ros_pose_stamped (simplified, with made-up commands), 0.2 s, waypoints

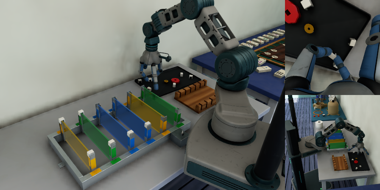R 537 -318 41, 0 0 -100, 74 67 0, 12, tips 0 -15 156, 118 0 143, 0 16 157, -115 0 145. Base. Camera 0 741 692, 40 -74 -54, -87 -49 2
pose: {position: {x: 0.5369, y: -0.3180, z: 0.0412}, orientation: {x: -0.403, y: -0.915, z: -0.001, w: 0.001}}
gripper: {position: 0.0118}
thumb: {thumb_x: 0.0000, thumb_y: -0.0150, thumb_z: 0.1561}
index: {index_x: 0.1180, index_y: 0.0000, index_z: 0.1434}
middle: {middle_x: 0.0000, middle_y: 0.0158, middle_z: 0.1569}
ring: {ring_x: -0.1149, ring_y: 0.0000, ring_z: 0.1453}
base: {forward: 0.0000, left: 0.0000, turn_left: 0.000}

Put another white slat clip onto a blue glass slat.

pose: {position: {x: 0.5375, y: -0.2941, z: 0.0753}, orientation: {x: -0.384, y: -0.923, z: -0.002, w: 0.006}}
gripper: {position: 0.0001}
thumb: {thumb_x: 0.0000, thumb_y: -0.0045, thumb_z: 0.1516}
index: {index_x: 0.1109, index_y: 0.0000, index_z: 0.1484}
middle: {middle_x: 0.0000, middle_y: -0.0022, middle_z: 0.1469}
ring: {ring_x: -0.1079, ring_y: 0.0000, ring_z: 0.1503}
